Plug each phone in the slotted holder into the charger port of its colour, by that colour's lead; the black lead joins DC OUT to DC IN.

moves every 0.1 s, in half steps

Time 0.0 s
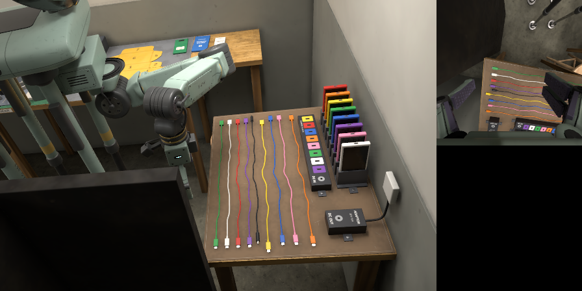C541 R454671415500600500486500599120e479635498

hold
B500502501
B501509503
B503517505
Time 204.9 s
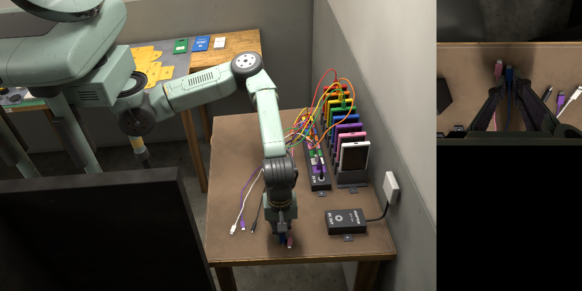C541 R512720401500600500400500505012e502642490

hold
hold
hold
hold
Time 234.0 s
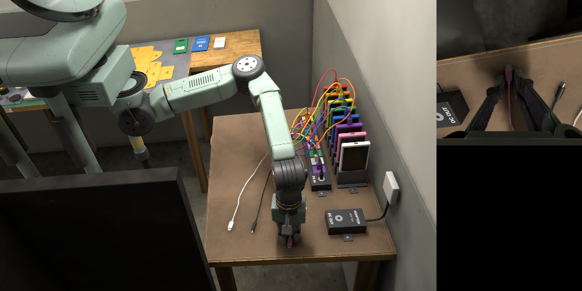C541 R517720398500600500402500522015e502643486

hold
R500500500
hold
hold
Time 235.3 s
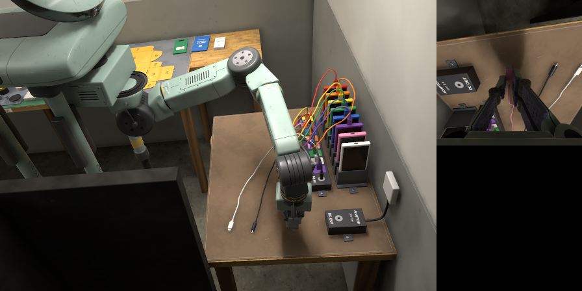C541 R522706404503597523401499517012e501633477

R567488548538492495500
R572496550538494495500
R575500551537494493500
R572500550537494493500
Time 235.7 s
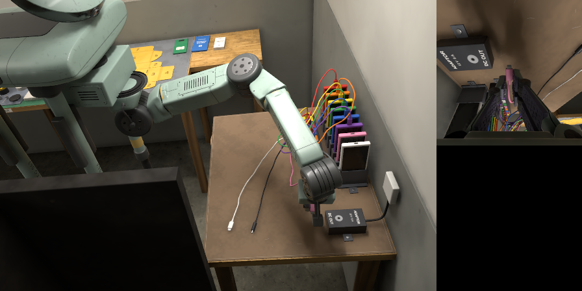C541 R536704414503588548401498511012e501633467

R567508541537492493500
R554518525535494493500e493526420
R532526505527496495500e488524427
R515524490518498495500
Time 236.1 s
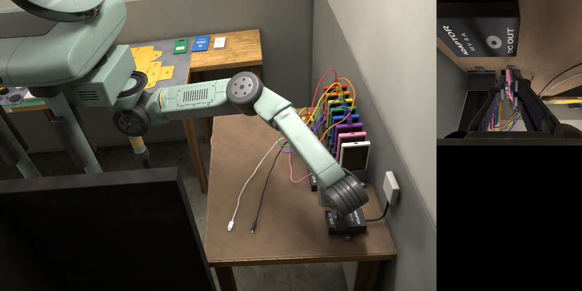C541 R548707420503574567400499505012e499638452

R505520484
R502508483
R499498485484500500500
R498494488469500501500
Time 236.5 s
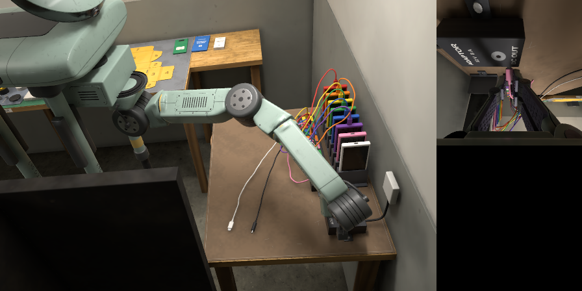C541 R548709417504573568400501505012e498640448

R501492488458500502500
R499492485456502503500
R499494485456500503500
R498496483458500502500
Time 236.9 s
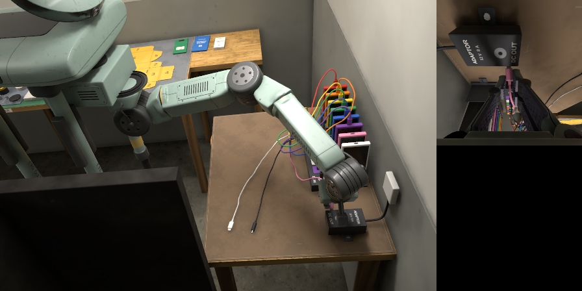C541 R548708416503589545400501505012e501634464

R499498485458500502500e508502578
R498498488461500503500
R499500489472500504500
R498500492
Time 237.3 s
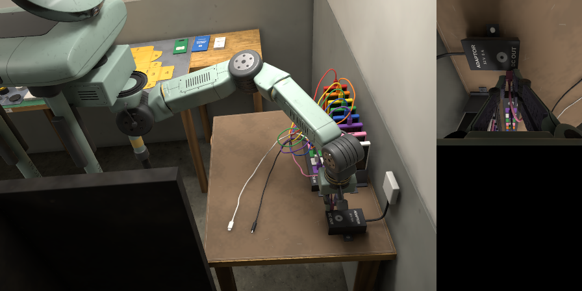C541 R548707415501597523400500504012e501635477

R498498496
R498494501
R498484505
R499474507
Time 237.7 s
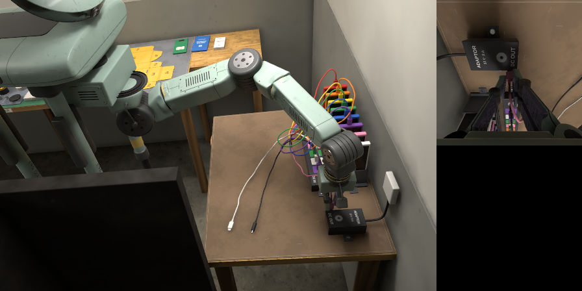C541 R548706415501598521400500505012e501634479

R500480504
hold
R500500500
hold
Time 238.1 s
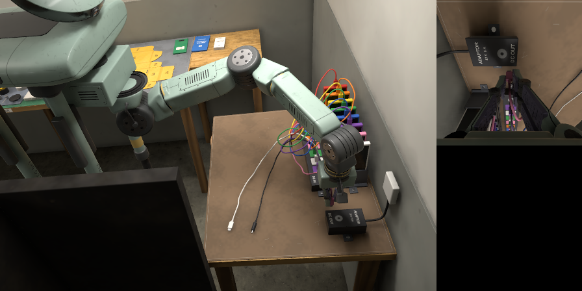C541 R548703415501598521400500505012e501633479

R499496503
R499474507
R499448514
R500422521502500499500
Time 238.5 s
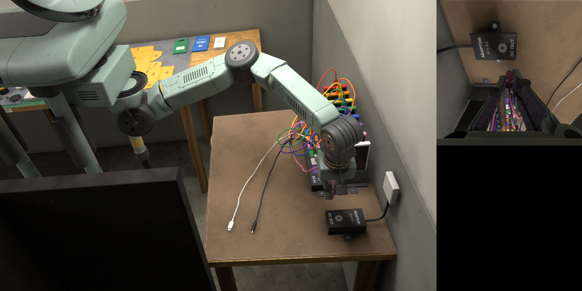C541 R548696418501598521400500505012e500630481

R498408526504500500500
R500400530504500500500
R506400536504500500500
R514408547505500502500
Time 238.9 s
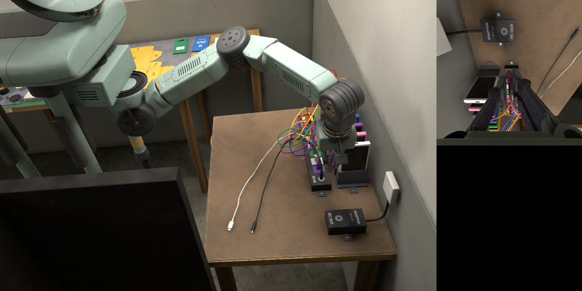C541 R549675425502597523400501505012e496620484

R523416560505500502500
R533438573506500499500
R544460585506500499500
R551480591
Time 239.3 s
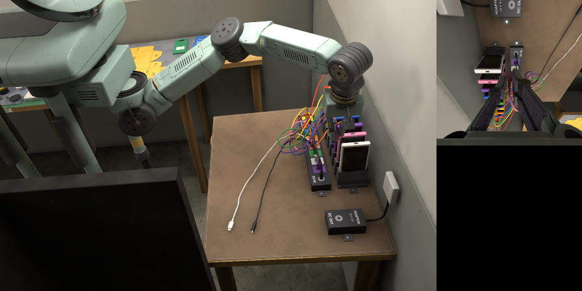C541 R556663441502596527400500505012e493615488

R554494591504500500500
R546522573504500500500
R538542550
R538542527
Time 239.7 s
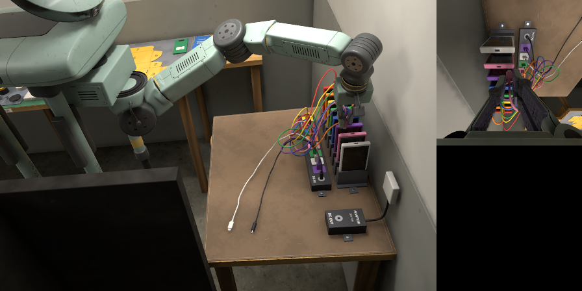C541 R566668454501596529400499505012e494618492

R535526511
R528512501
R520504499
R511502499
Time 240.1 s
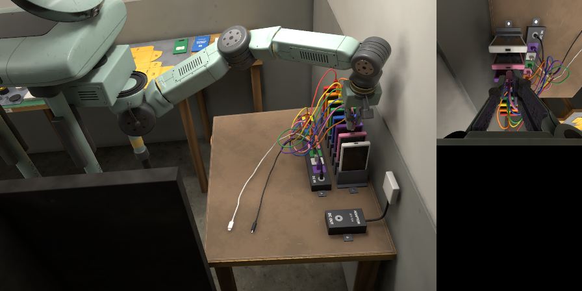C541 R571671455501596529400500505012e496622489

hold
hold
hold
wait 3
R500502500502500499500
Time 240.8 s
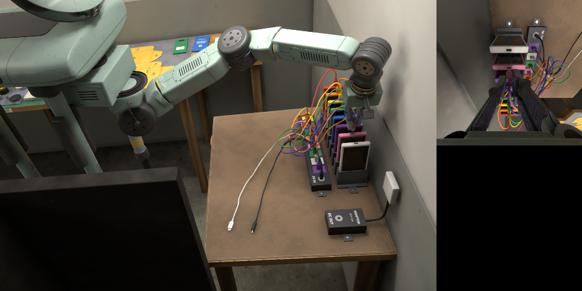C541 R571671455502596529400500505012e496622489

R502506499
R502510499
R502512499
R500512500
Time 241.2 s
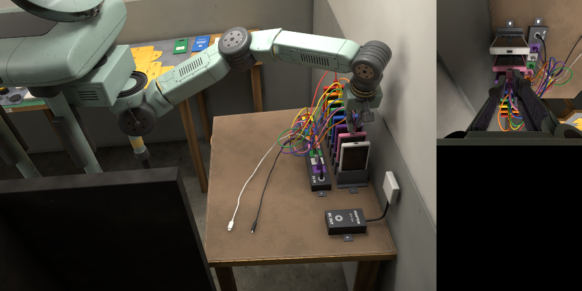C541 R571673455502596530400500505012e497622488

R500512500
R500512500
R500512500
R500516500
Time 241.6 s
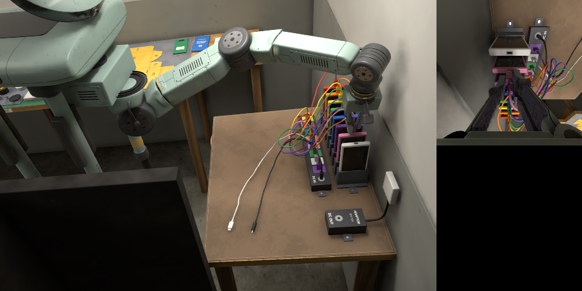C541 R571674455502595530400501505012e497623489

R500520500
R500524500
R500524500
R501526502
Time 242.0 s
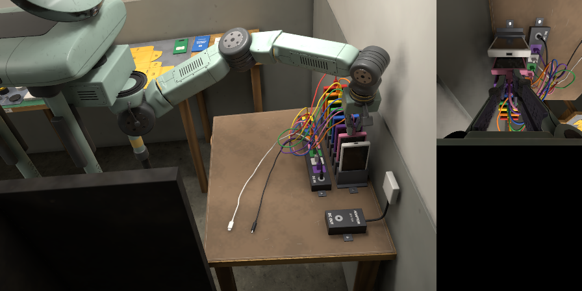C541 R571676455502595530400501505012e497624489

hold
R502520499501500502500
hold
hold
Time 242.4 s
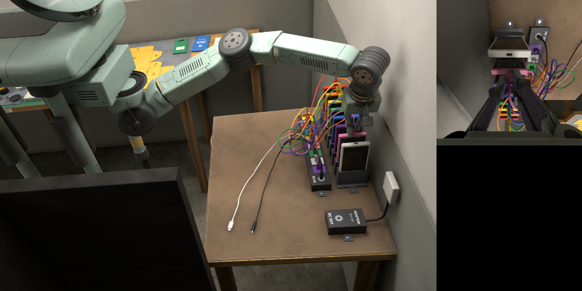C541 R571676455502595530400501505012e497624489

R501518502500500500510
R501510502498500501509
R501492502
R500482500500500500500
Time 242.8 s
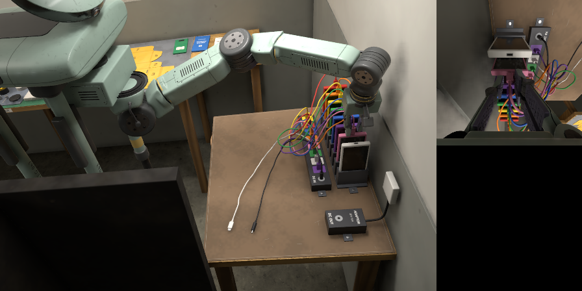C541 R571676455502596529400500505021e497624490

hold
hold
hold
hold
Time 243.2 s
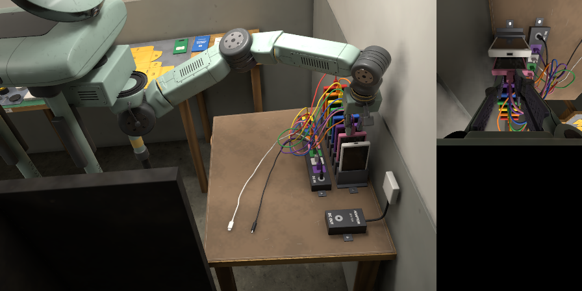C541 R571676455502595530400500505021e497624489

hold
hold
R499482480
R497462461
R497432452
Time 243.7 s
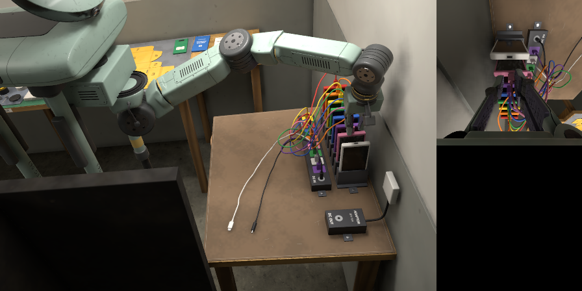C541 R571672451502595530400500505021e497623485

R491414457500502500500
R465422460494506501500
R436446462488510502500
R415474464486514503500
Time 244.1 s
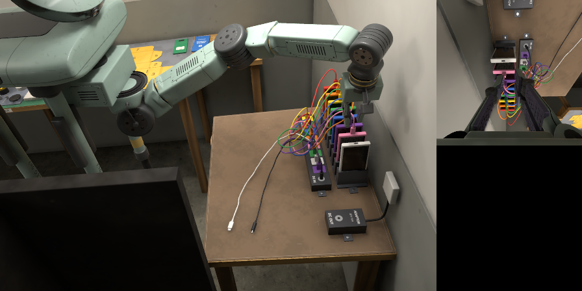C541 R564657442502597525400500509021e494615483

R403496464484518504500
R393510462482518505500
R395518466482516505500e487510573
R394528468485514506500
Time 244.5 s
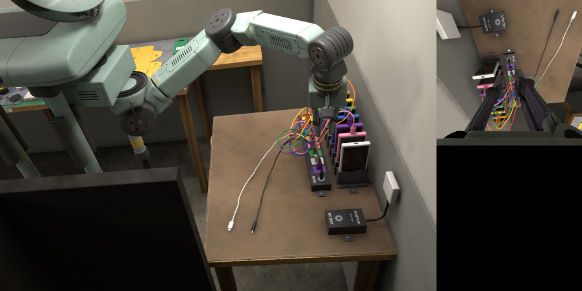C541 R543657434503599514402500521021e489612498

R399540473487512505500
R401552476489510506500e500534550
R405558481491508505500e510554544
R413566481493506504500
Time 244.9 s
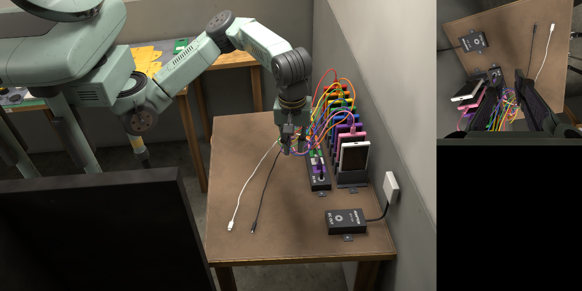C541 R523667429502600507404500529021e489619509

R415572485495504503500
R415576486495502503500
R417576490
R419576489496502502500
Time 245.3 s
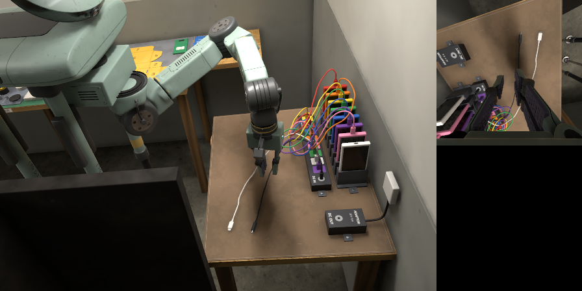C541 R505682426502600504405501531021e490625513

R420576486496504502500
R421574488
R424572489496502502500
R431564490496502502500
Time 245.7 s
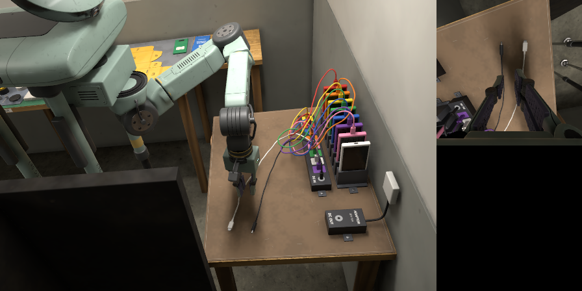C541 R489698424501600502405501533021e492629513

R441556491
R458540493498502501500
R468528495
R483514498
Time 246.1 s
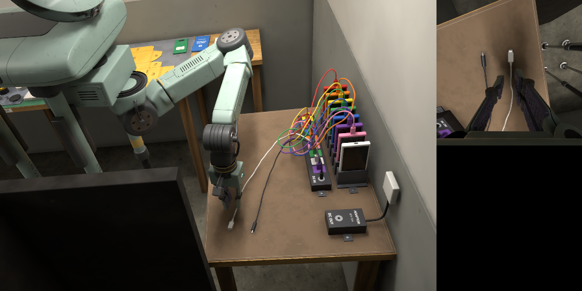C541 R479707422501600501406501534021e494633510

hold
hold
hold
hold
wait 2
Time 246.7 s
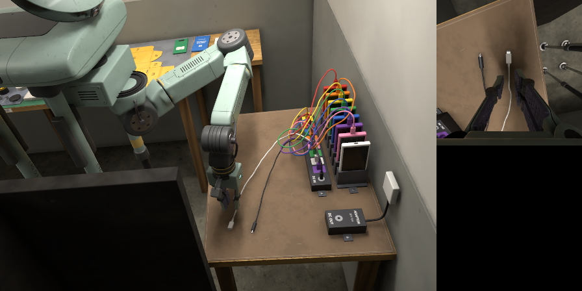C541 R478708422501600500406501534021e494633510

R496518484499498503500
R493534470499496503500
R491544471
R495544482500498500500
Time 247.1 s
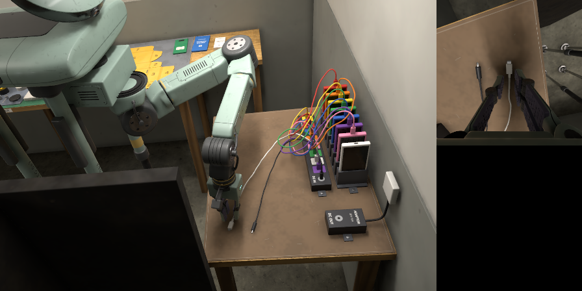C541 R477715417499600500405499532021e497636505

R498536492
R499526498
R500516500
R500510500
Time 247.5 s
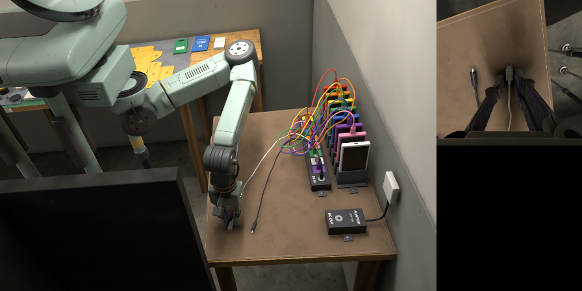C541 R477720417499600500405499532021e498639503

R500504500
hold
R500500500500500500479
hold
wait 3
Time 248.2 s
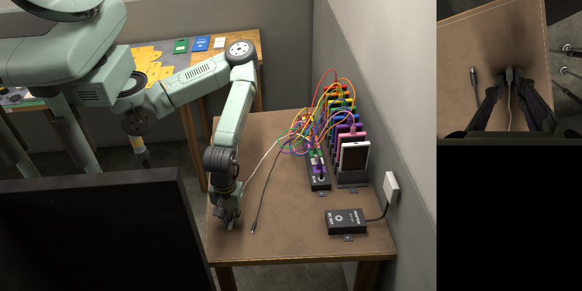C541 R477720417499600500405499532019e498639502

hold
hold
hold
hold
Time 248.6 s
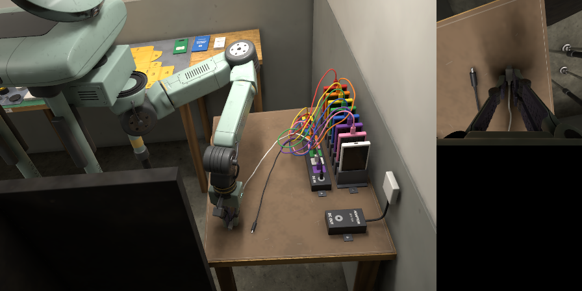C541 R477720417499600500405499532012e498639502

hold
hold
hold
R506476506
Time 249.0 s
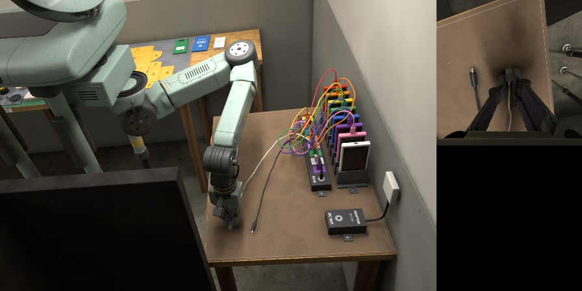C541 R477720417499600500405499532012e498639502

R513448511
R527426517502498499500
R543420520508496498500
R570440521517494498500
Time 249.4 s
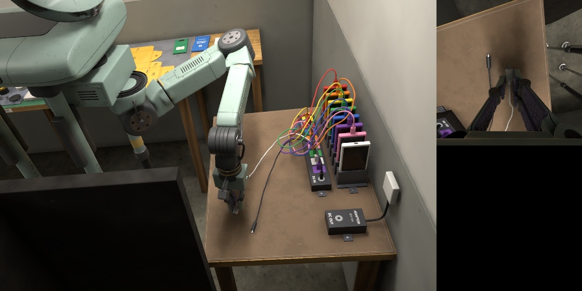C541 R484705421501600503405500530012e495632507

R596464519526492497500
R609488512531490495500
R609500505535490493500
R611506499535490490500
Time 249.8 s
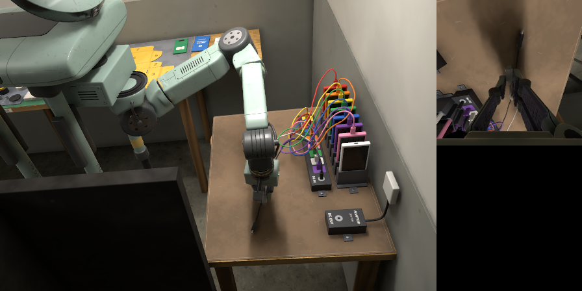C541 R506702423502597526403496523012e496627498

R614506497535488490500
R611506499534490491500
R614506500535490493500
R614508500536490492500
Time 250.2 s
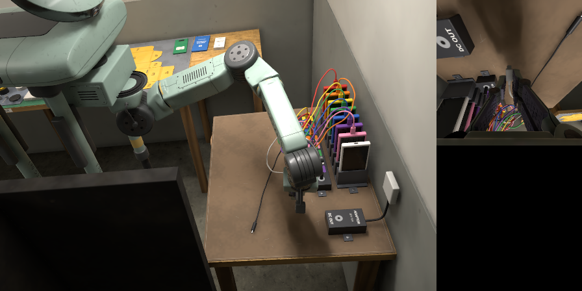C541 R530703423503587549401495513012e500629479

R610510498535490490500
R591516492533492489500e498534390
R572522486529492491500e490538389
R544526481523494492500
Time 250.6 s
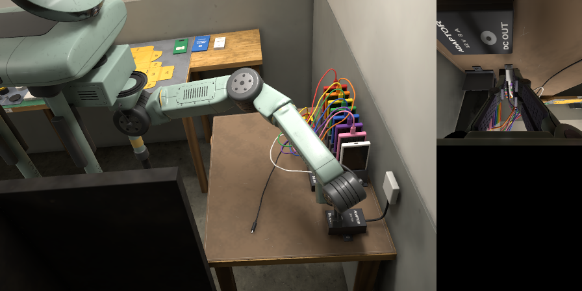C541 R547706421502574567400498505012e500636456

R521528480515498494500
R506520481
R499506482499500498500
R499498485485500501500
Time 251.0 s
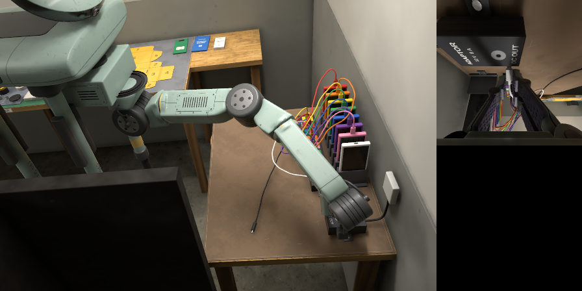C541 R548709417503572569400500505012e498642447

R500494487470500503500
R500492491462500502500
R500492487458500502500
R499494485456500503500
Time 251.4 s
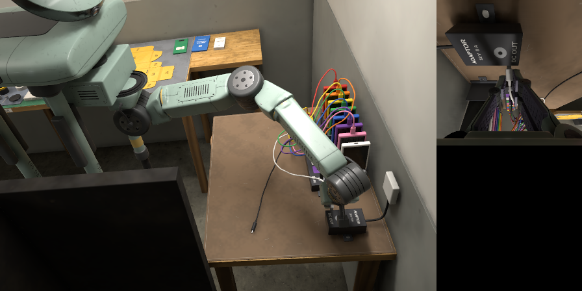C541 R548708416502587549400499505012e500637459

R498496483455500501500
R499498485458500502500
R498500488461500503500e504508575
R499500489471500502500
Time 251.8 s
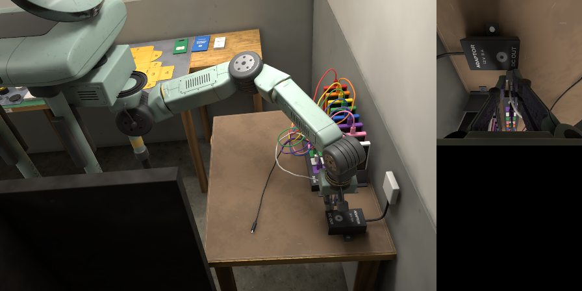C541 R548707415501597524400500505012e501635475

hold
R498498496
R498494501
R498484505498500501500
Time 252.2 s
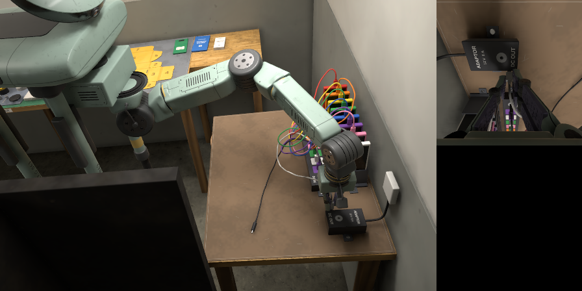C541 R548707415501598520400500505012e501635479

R501476506
R501480506
hold
hold
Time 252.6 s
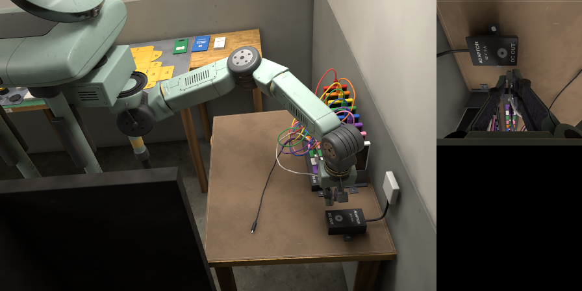C541 R548703416501598520400500505012e501633480

hold
hold
R498474505502500499500
R499442510503500501500
R498412517504500500500
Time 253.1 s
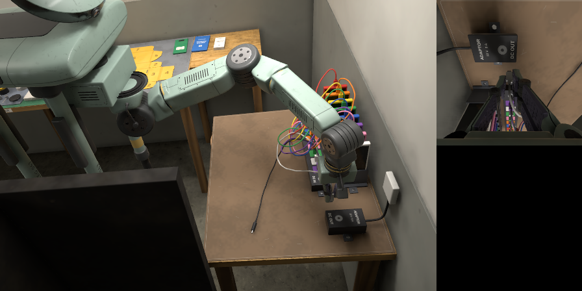C541 R548698417501598521400500505012e500630480

R500396521504500500500
R503392526504500500500
R508392532507500501500
R517402545507500501500
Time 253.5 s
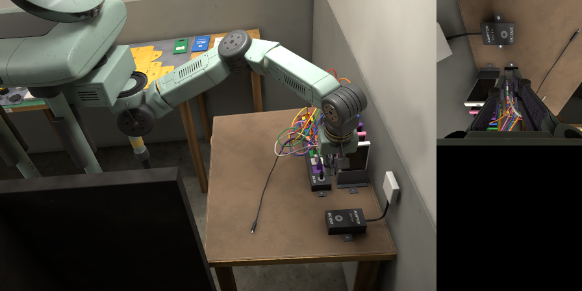C541 R549676422501597525400500505012e496620481

R533416557509500500500
R551446573509500500500
R562474580509500500500
R559512572
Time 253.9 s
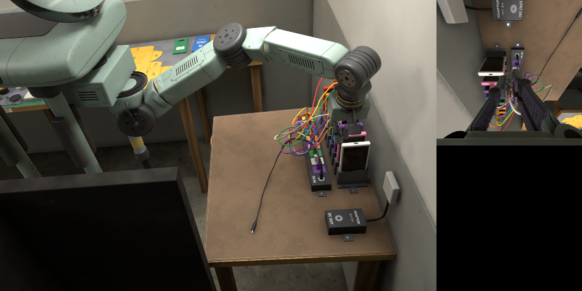C541 R558663436501596530400499505012e495617482

R552536558504500498500
R543540534
R536528512502500499500
R530516500
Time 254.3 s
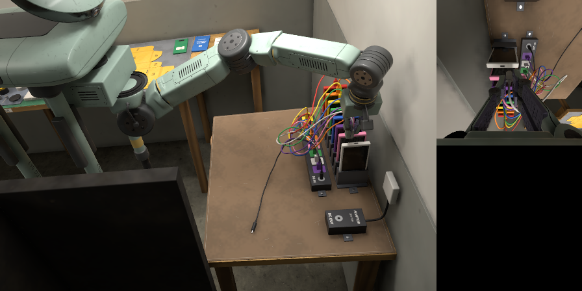C541 R568670445501595531400499505012e497622481

R522508499
R512502501
hold
hold
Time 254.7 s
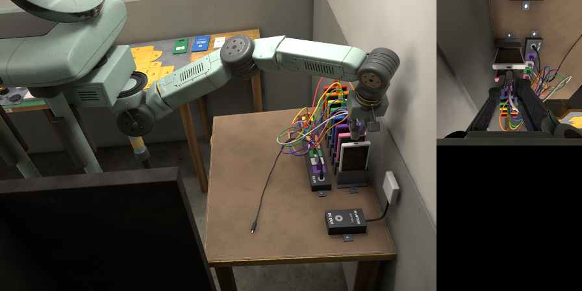C541 R571671444501595531400499505012e498623478

hold
R500500500
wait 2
R500502500
R500508500
R502512499
R502512499
